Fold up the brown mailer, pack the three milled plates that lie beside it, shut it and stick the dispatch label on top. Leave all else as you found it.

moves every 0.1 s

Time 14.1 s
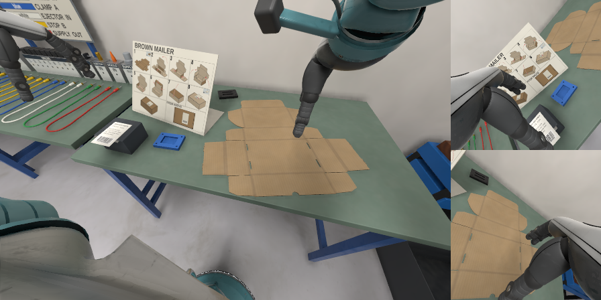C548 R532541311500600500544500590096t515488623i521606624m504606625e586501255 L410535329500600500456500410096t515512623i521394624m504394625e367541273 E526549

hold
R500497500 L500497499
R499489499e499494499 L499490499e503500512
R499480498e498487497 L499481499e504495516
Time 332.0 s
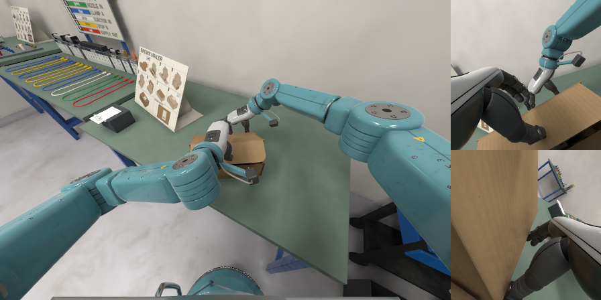C548 R505606370492598520400493493095t515492624i521602625m504602625e565547303 L499580327527584547508546412060t515490624i521416625m504416625e421581290 E500549

L501521511498500499500
L499517515497500499500e491501497
L498514517494500499500
Ri501500500 L498511518491500499500
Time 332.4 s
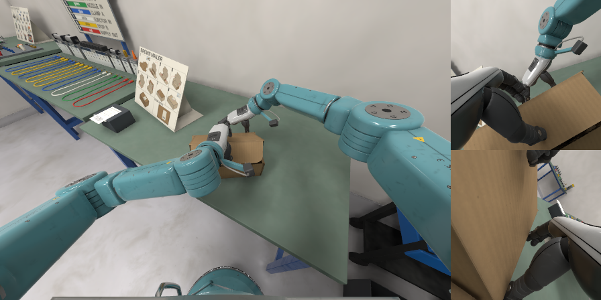C548 R505606370492598520400493493095t515492624i521602625m504602625e565547303 L498587332528587541508540409062t515492624i521416625m504416625e419582288 E500549

L498508517489501499500
L498505515489501499500
L499503509493500499500t500497500
Lt499495500
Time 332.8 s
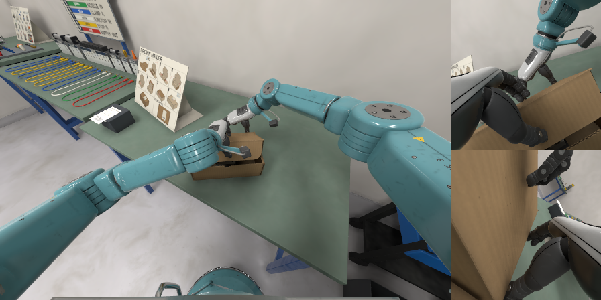C548 R505606370492598520400493494095t515492624i521602625m504602625e565547303 L498589337529591529508527404064t516494624i521416625m504416625e419581289 E500549

Lt499494500
L499500501
Lt499493500
hold
Lt499493500
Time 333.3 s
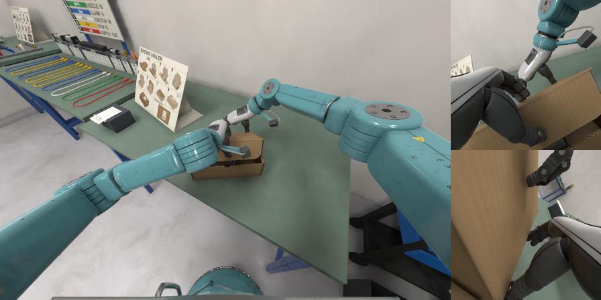C548 R505606370492598520400493494095t515492624i521602625m504602625e565547303 L498589337529591529508528404062t515493624i521416625m504416625e419581289 E500549

L500500501500500501500
Lt499493500
hold
L499503501502500500500
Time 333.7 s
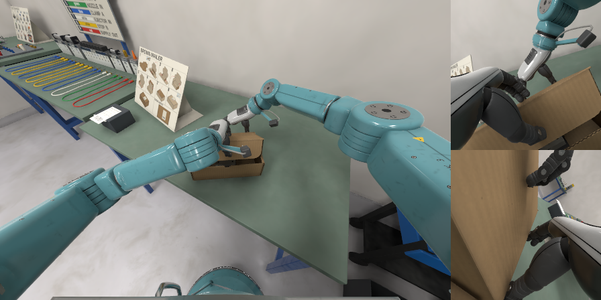C548 R505606370492598520400493494095t515492624i521602625m504602625e565547303 L498589337529592528508527404060t515491624i521416625m504416625e419581289 E500549

L499507501505499500500
L499510500507499501500
L500511498509500501500
L500511497510500501500t499495501
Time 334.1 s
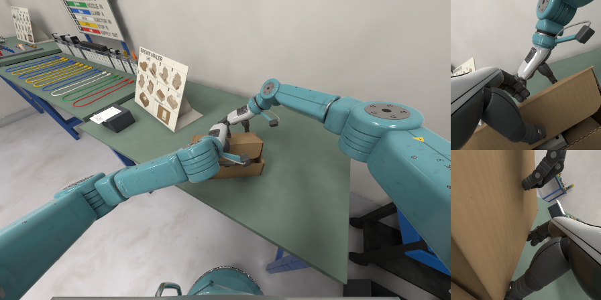C548 R505606370492598520400493494095t515492624i521602625m504602625e565547303 L498592337528589536508535407059t515490624i521416625m504416625e418584287 E500549

Ri501500500 L500511496509500501500
L500509496504500501500
L500506496496500500500t499496500
L500504496490500499500e502496504
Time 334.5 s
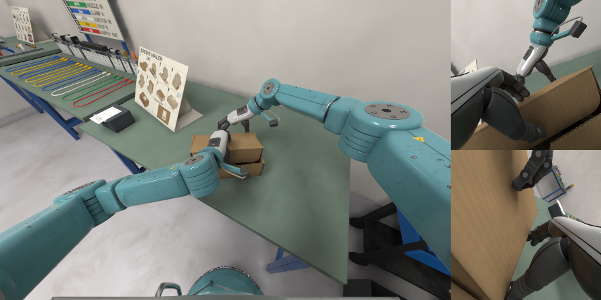C548 R505606370492598520400493494095t515492624i521601625m504602625e565547303 L498596335527587540508540408059t515489625i521416625m504414625e417586285 E500549

L500504496486500499500t499497499
L500504496483500499500t500496499i500503500
L500505496483500498500t501494499i499505500
L500506497484500498500
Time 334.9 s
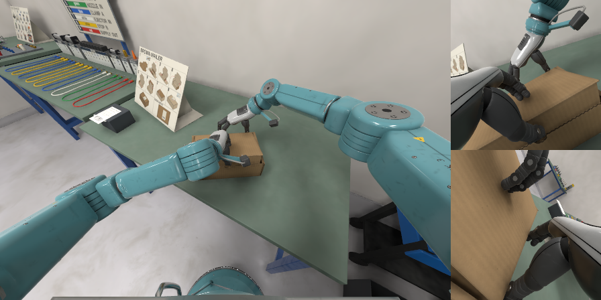C548 R505606369491598520400493494095t515492624i521602625m504602625e565547303 L498597332529593520508518402058t515488624i521418625m505412626e418584287 E500549

L501506498484500499500t501494500i500505500m500507500
L501507499487500499500t500493500i500505500m500508500
L500510500493500499500t500498500i500499500m500505500
L500509499497500500500t500508500i500493500m499500500
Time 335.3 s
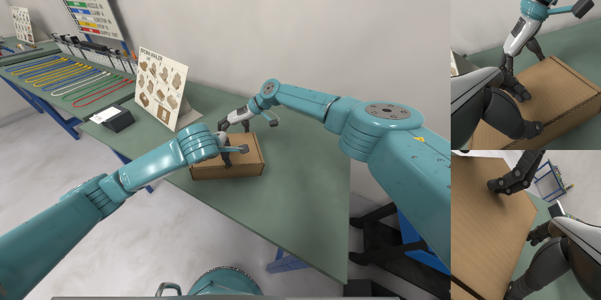C548 R505606369491598520400493493095t515492624i521602625m504602625e565547303 L498600331531595504508502400047t515482624i521424625m505416625e420584287 E500549

hold
L500502500t500507500m499499500
hold
hold
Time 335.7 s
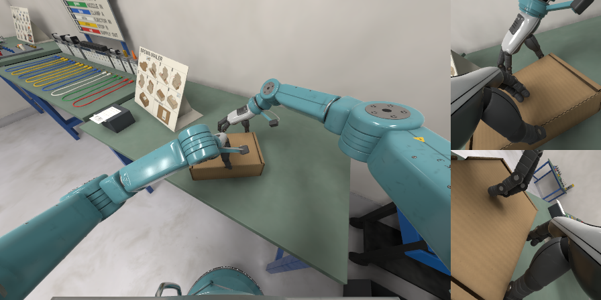C548 R505606370492598520400493494095t515492624i521602625m504602625e565547303 L498601331530595503508501400059t515490624i521416625m504416625e420585287 E500549

R502487502t500504500i500497500m500497500 L495488502t500496500i500503500m499502500
R504473503t500510500i500491500m500491500 L488474504500500500500t500490500i500509500m500508500e493487508
R507465502500502500500t500513500i500488500m500487500 L478469507502503500500t500487500i500512500m500512500e481483506
R512467497498504500500t500512500i500489500m500488500 L468475510504506501500t500489500i500512500m500512500e468485499
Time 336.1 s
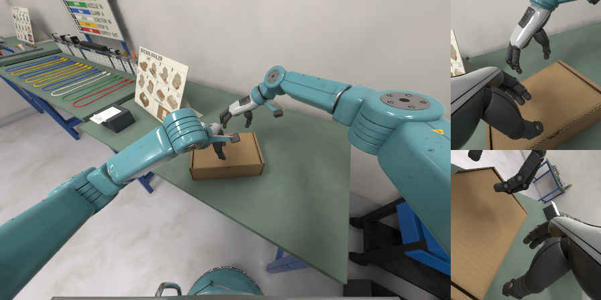C548 R507596370492598520400493495072t515503624i521591626m504591625e567542303 L491592333530595504505502400039t515480624i521426625m504425625e417580289 E500549

R521474488497509499500t500513500i500489500m500488500 L458482513507509501500t500498500i500502500m500501500e456489490
R529483477495514499500t500514500i500489500m500488500 L452488515509512501500t501487497i500509498m500504499
R534489470494517500500t500512500i500489500m500488500e553474480 L450492515509513502500t500498500i500503500m500504500
R534491469494517501500t500510500i500488500m500488500e548475476 L449492515509512502500t500498500m500504500
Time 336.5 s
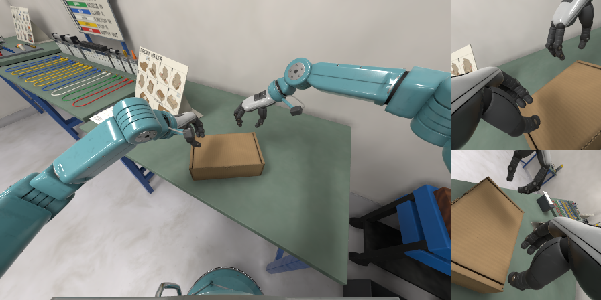C548 R520588360496599515402494517043t515518624i521577626m504576625e586531298 L471587340529595511488515402026t516473623i521433625m504431625e397576282 E500549

R534492469494517500500t500501500i500497500m500499500e542477474 L449492515509512502500t500499500i500501500m500501500
R534493469493517500500t501514497i499490498m500496499e536477473 L449492515509512502500t501483496i500511497m500505499
R533492469493517500500t500501500i500496500m500497500 L449492515509512502500t500499500i500502500m500501500
R533492469493517500500t500502500 L449493515509512502500t500492498i500506499m500504499
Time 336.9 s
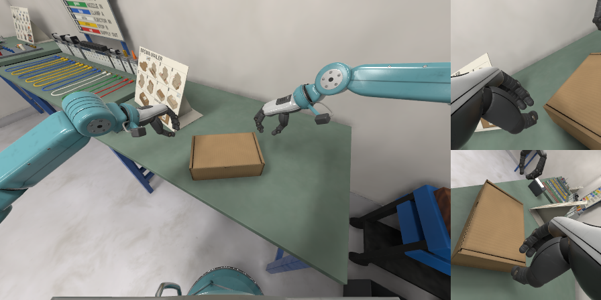C548 R534585347499600507409496541029t515526624i521568625m504571625e602521286 L450583346529594518470527408015t516466622i521438624m504434624e379568270 E500549

R534492470493517500500t500509498i500493498m500496499 L448494514509511501500t499509503i500494502m500499501
R532493472494516500500t500499501i500501500m500499500e527495469 L448494513509510501500t499508502
R520496482496510499500e518502480 L447495510510508501500i500494501
Rt500495501i500504501e506503494 L447497507511506500500
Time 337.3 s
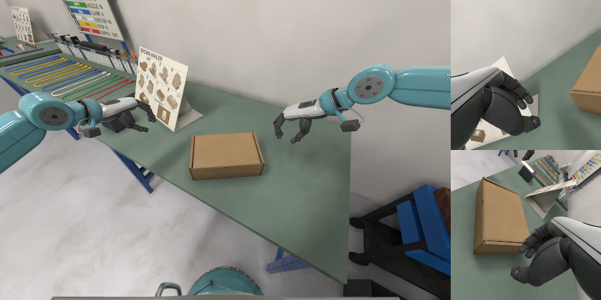C548 R545583337500600501418499558029t515525624i521569625m504569625e613519274 L427580352531591527458539418025t515473624i521433625m504433625e369561259 E500549

R500500500t500498500 L446500502512503499500t500501500
L446501499512500498500
L447502496512498497500
L447504494513497497500
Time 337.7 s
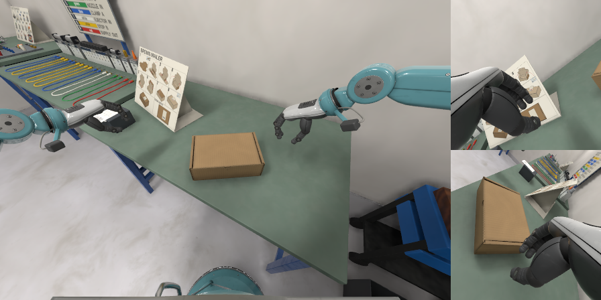C548 R545583337500600500418500557029t515524624i521569625m504569625e613519274 L404581352534584543460554426026t515474624i521433625m504433625e364556246 E500549

L446505494513496497500
L446504494513495497500
L447504493513496497500
L447505493512496497500
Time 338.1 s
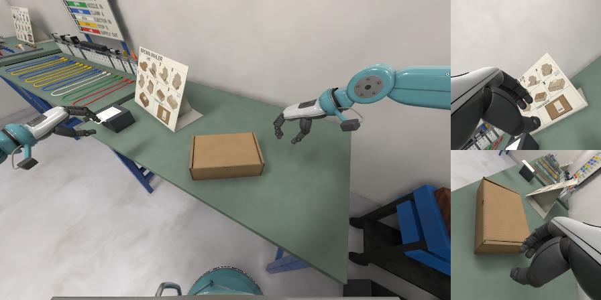C548 R545583337500600500418500557029t515524624i521569625m504569625e613519274 L381581350534572561468570436026t515474624i521433625m504433625e365564237 E500549

L447506493512496496500
L451506494512496496500
L471504496508498498500
L492502499
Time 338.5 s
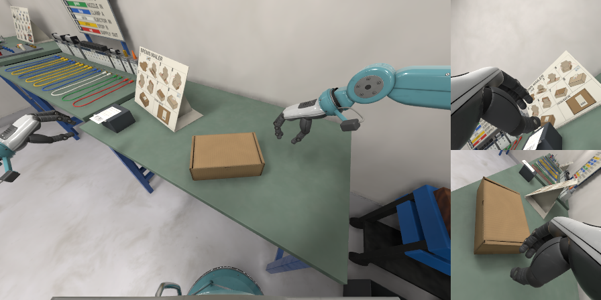C548 R545583337500600500418500557029t515524624i521569625m504569625e614519274 L364582348534561572474579445026t515474624i521433625m504433625e370575238 E500549

L501501501
Le498497500
hold
L501500500
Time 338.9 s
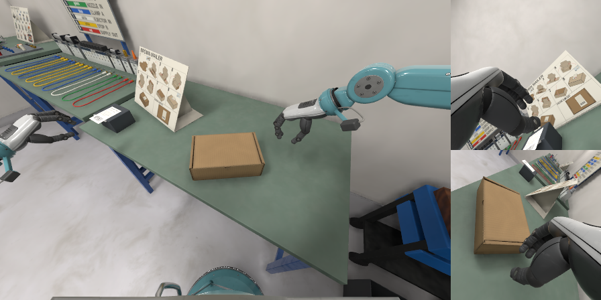C548 R545583337500600500418500557029t515524624i521569625m504569625e613519274 L365583348534561571473579445026t515474624i521433625m504433625e370575238 E500549

hold
B502503499
B508513495
B516525491
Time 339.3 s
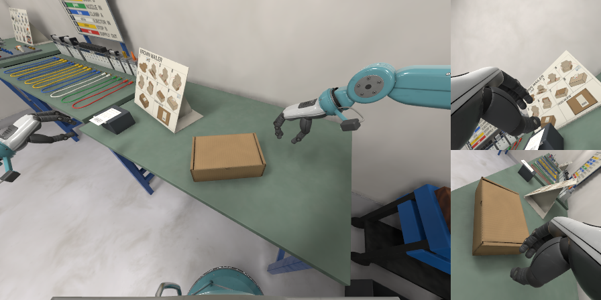C548 R545583337500600500418500557029t515524624i521569625m504569625e614519274 L364582348533561571473579445026t515474624i521433625m504433625e370575237 E500549

B523537487
B527544484
B529547483
B528546484
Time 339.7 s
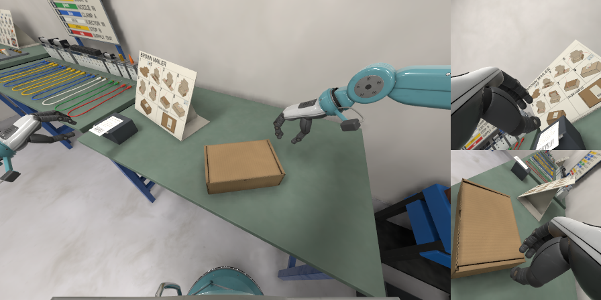C548 R545583337500600500418500557029t515524624i521569625m504569625e616519273 L365583348534561571473579445026t515474624i521433625m504433625e372575236 E500549

B525540485
B520531488
B512519493
B504507497
